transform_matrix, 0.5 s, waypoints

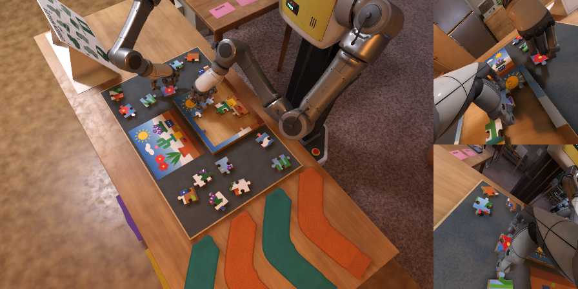R 578 -219 872, -1 1 -100, -98 18 1, 30, tips 14 18 122, 17 83 123, 7 47 80, -11 44 71. L 496 -67 893, 1 -1 -100, -100 -3 -1, 26, tips 15 -21 122, 17 -78 124, 7 -48 68, -11 -47 60. Base. Camera 883 606 1896, -27 -41 -87, -83 56 0
right matrix: -0.183 -0.983 -0.013 0.578 -0.983 0.182 0.005 -0.219 -0.003 0.014 -1.000 0.872; gripper: 0.030; thumb: 0.014 0.018 0.122; index: 0.017 0.083 0.123; middle: 0.007 0.047 0.080; ring: -0.011 0.044 0.071
left matrix: 0.031 -1.000 0.006 0.496 -0.999 -0.031 -0.015 -0.067 0.015 -0.006 -1.000 0.893; gripper: 0.026; thumb: 0.015 -0.021 0.122; index: 0.017 -0.078 0.124; middle: 0.007 -0.048 0.068; ring: -0.011 -0.047 0.060
base: 0.000 0.000 0.000

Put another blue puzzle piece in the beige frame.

right matrix: -0.177 -0.984 -0.006 0.578 -0.984 0.177 0.000 -0.219 0.001 0.006 -1.000 0.872; thumb: 0.015 0.018 0.123; index: 0.016 0.083 0.124
left matrix: 0.030 -1.000 0.007 0.496 -0.999 -0.031 -0.019 -0.068 0.019 -0.007 -1.000 0.889; gripper: 0.010; thumb: 0.016 -0.034 0.119; index: 0.018 -0.065 0.120; middle: 0.007 -0.048 0.069
